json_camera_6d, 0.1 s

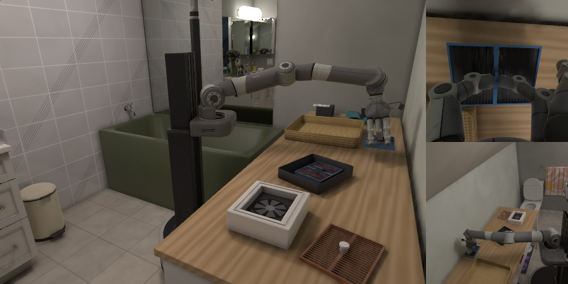R 772 -14 1259, 17 98 14, -53 21 -82, 1, tips 0 -15 157, 30 109 169, 0 10 160, -30 113 167. Base. Camera 509, -3 -95 -33
{"arm": {"position": [0.772, -0.014, 1.259], "rotation": [0.828, -0.069, -0.556, -0.534, 0.207, -0.820], "gripper": 0.001, "thumb": [0.000, -0.015, 0.157], "index": [0.030, 0.109, 0.169], "middle": [0.000, 0.010, 0.160], "ring": [-0.030, 0.113, 0.167]}, "base": [0.000, 0.000, 0.000]}

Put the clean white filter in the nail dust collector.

{"arm": {"position": [0.751, -0.041, 1.232], "rotation": [0.829, -0.066, -0.556, -0.534, 0.206, -0.820], "gripper": 0.000, "thumb": [0.000, -0.013, 0.157], "index": [0.030, 0.109, 0.168], "middle": [0.000, 0.007, 0.158], "ring": [-0.030, 0.116, 0.164]}, "base": [0.000, 0.000, 0.000]}
